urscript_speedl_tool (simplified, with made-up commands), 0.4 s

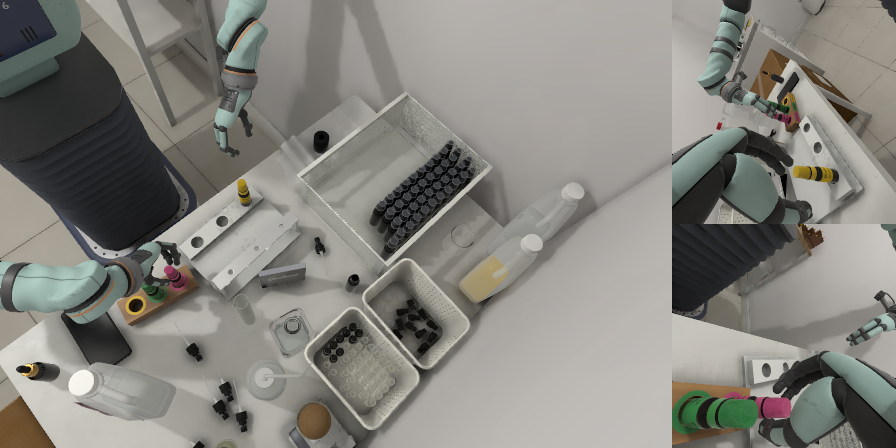R -243 826 235, 32 94 -8, 18 3 98, 28, tips 13 19 104, 20 59 105, 5 60 105. L -122 759 491, 26 95 -17, 51 1 86, 38, tips 12 -14 104, 20 -65 105, 6 -65 105. Base. Camera 928, 9 92 38, 100 -9 0

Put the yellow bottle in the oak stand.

right: speedl(in_tool([-0.013, 0.012, -0.050, 0.00, 0.00, -0.01]), a=5)
right: rq_move(129)
right: set_thumb([-0.001, -0.016, 0.002])
right: set_index([0.000, 0.016, 0.002])
right: set_middle([0.000, 0.015, 0.000])
left: speedl(in_tool([0.008, 0.052, -0.012, -0.01, 0.00, 0.05]), a=5)
left: rq_move(133)
left: set_thumb([0.000, 0.000, 0.000])
left: set_index([0.000, 0.000, 0.000])
left: set_middle([0.000, 0.000, 0.000])
set_base([0.000, 0.000, 0.000])
